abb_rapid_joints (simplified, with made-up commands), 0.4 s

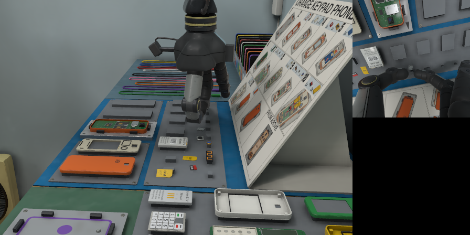R joints 19 63 22 76 -24 45 -67, 864 -73 31, 1 4 -100, 24 97 4, 11, tips 0 -18 158, 30 122 160, 0 16 160, -30 125 157. Torso joints 574. Camera 866 -776 293, -7 93 -35, 100 7 0
MoveAbsJ [18.6,63.2,21.5,75.9,-24.1,44.6,-67.4], v10, fine, tool0;
g_MoveTo 11.1;
Set_thumb [0.0,-18.4,157.7];
Set_index [30.3,121.6,159.7];
Set_middle [0.0,16.0,159.9];
Set_ring [-30.3,124.5,157.1];
Set_torso [573.5];

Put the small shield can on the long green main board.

MoveAbsJ [18.5,64.1,21.3,75.5,-24.3,44.1,-67.5], v10, fine, tool0;
Set_thumb [0.0,-18.7,157.4];
Set_index [30.3,125.8,155.7];
Set_middle [0.0,15.3,159.9];
Set_ring [-30.3,124.4,157.2];
